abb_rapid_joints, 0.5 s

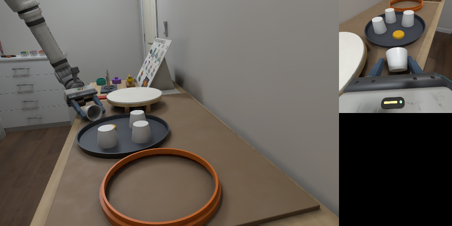R joints -55 43 117 -72 62 -23, 464 253 34, 63 -56 -54, -67 -74 0, 66. Torso joints 470. Camera 787 -482 316, -5 93 -36, 100 4 -3
MoveAbsJ [-55.0,42.6,117.3,-71.6,61.8,-22.6], vmax, fine, tool0;
g_MoveTo 66.4;
Set_torso [470.0];

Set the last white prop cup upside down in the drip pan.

MoveAbsJ [-55.0,42.6,117.3,-71.6,61.8,-22.5], vmax, fine, tool0;
g_MoveTo 57.7;
